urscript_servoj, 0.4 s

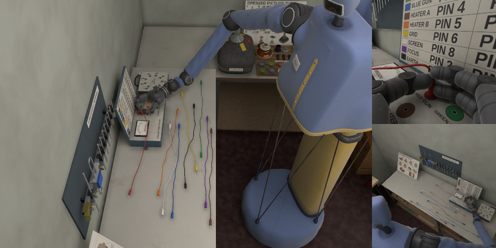R joints 22 59 -63 85 28 17 152, 842 -419 889, 87 49 -4, 49 -87 0, 0, tips 0 -14 159, 15 4 159, -15 10 160. Torso joints 865. Base. Camera 898 1048 2503, -14 -62 -77, -97 24 -2
servoj([0.3901, 1.0221, -1.0994, 1.4826, 0.4907, 0.3023, 2.6530])
rq_move(255)
set_thumb([0.000, -0.014, 0.159])
set_index([0.015, 0.004, 0.159])
set_middle([-0.015, 0.010, 0.160])
set_torso([0.865])
set_base([0.000, 0.000, 0.0000])

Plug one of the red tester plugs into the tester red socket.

servoj([0.3889, 1.0197, -1.0976, 1.4785, 0.4947, 0.3104, 2.6537])
rq_move(237)
set_thumb([0.000, -0.021, 0.159])
set_index([0.015, 0.019, 0.160])
set_middle([-0.015, 0.019, 0.160])
set_base([0.000, 0.000, -0.0003])
